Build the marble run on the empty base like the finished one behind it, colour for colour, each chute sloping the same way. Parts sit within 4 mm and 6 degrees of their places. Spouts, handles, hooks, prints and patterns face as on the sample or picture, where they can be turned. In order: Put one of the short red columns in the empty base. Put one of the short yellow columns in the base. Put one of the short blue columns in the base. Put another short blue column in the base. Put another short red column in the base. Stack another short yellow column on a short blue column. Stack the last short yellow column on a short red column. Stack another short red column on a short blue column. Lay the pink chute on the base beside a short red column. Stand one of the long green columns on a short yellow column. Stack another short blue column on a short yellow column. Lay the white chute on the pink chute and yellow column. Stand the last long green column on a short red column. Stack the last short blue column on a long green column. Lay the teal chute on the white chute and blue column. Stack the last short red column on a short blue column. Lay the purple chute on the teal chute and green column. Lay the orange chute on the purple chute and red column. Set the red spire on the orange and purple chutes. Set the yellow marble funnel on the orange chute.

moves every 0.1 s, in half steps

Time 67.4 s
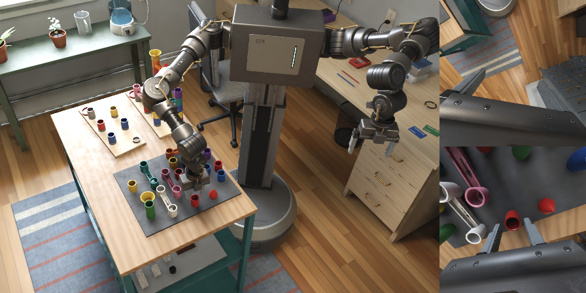C546 R482828500500600500593500537048e446732536 L628741481500600499599500488110e662663528

hold
hold
R499522497
R499540497
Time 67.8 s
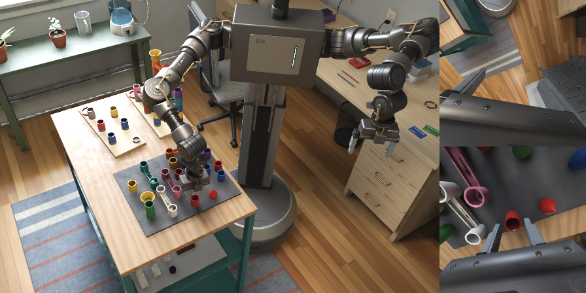C546 R482829501500600500593500537048e446732537 L629741481500600499599500488110e662663528

R499548497500500500500
R500542496
R500528496
hold
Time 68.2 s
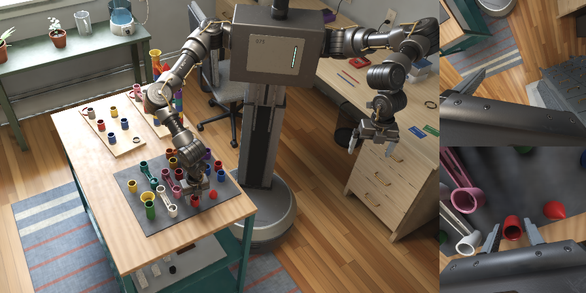C546 R482836501500600500593500537048e448737537 L629741481500600499599500488110e662663528

hold
hold
R497504496500500500460
R497506496500500500460
R500506496500500500460
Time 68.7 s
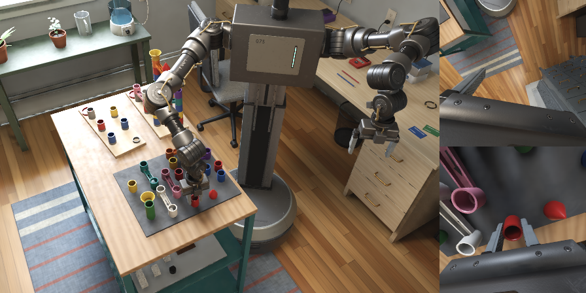C546 R481836501500600500593500537035e447737537 L629741481500600499599500488110e662663528

R500506496500500500465
hold
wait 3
R499490497
R496474498
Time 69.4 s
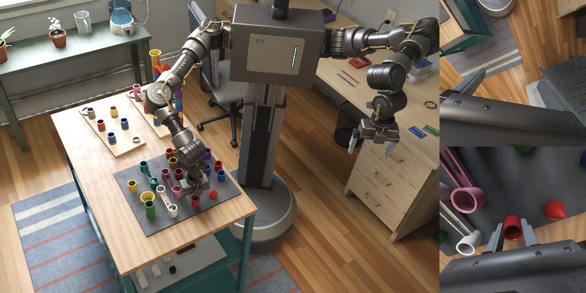C546 R482835501500600500593500537035e447737537 L629741481500600499599500488110e662663528

R488448510e455452517
R474434527e437442530
R454430552e417442549
R439442572e403448571
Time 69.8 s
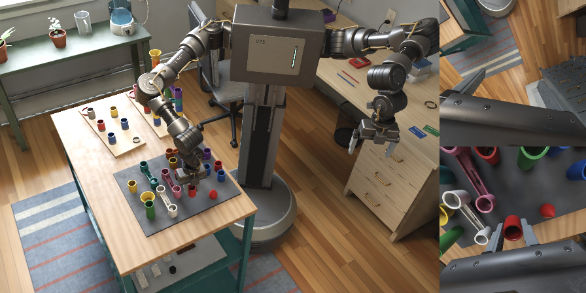C546 R477823506500600499593501537035e438728541 L629742481500600499599500488110e662663528

R430456585
R425468589
R424478591
R424486591
